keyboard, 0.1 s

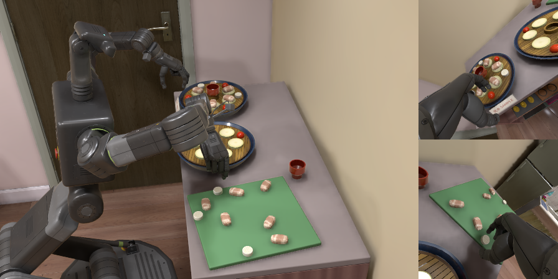R -15 985 1205, 0 100 1, 43 1 -90, 23, tips 15 20 124, 15 73 125, 6 43 74, -9 40 66, -22 39 60. L -189 945 1715, 0 100 0, -100 0 -5, 62, tips 15 -8 124, 24 -85 126, 6 -86 126, -10 -40 66, -22 -39 60. Base. Camera 1063, -3 58 81, 100 5 0

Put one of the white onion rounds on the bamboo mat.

R> a3 f7 s8
